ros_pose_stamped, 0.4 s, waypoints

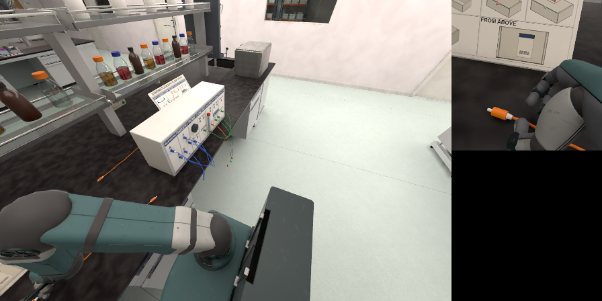R 574 355 832, 8 60 -80, 99 -13 1, 12, tips 18 28 107, 17 66 108, 6 43 74. Base. Head -66 46. Camera -27 99 1559, 29 -64 -72, -91 -41 0
pose: {position: {x: 0.5738, y: 0.3552, z: 0.8322}, orientation: {x: -0.710, y: -0.628, z: -0.241, w: 0.209}}
gripper: {position: 0.0116}
thumb: {thumb_x: 0.0176, thumb_y: 0.0279, thumb_z: 0.1067}
index: {index_x: 0.0174, index_y: 0.0660, index_z: 0.1081}
middle: {middle_x: 0.0062, middle_y: 0.0432, middle_z: 0.0744}
base: {forward: 0.0000, left: 0.0000, turn_left: 0.000}
head: {pan: -1.149, tilt: 0.798}

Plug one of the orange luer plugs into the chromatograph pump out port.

pose: {position: {x: 0.5763, y: 0.3639, z: 0.8275}, orientation: {x: -0.708, y: -0.630, z: -0.239, w: 0.209}}
gripper: {position: 0.0119}
thumb: {thumb_x: 0.0173, thumb_y: 0.0282, thumb_z: 0.1064}
index: {index_x: 0.0180, index_y: 0.0663, index_z: 0.1081}
middle: {middle_x: 0.0062, middle_y: 0.0432, middle_z: 0.0746}
head: {pan: -1.147, tilt: 0.798}
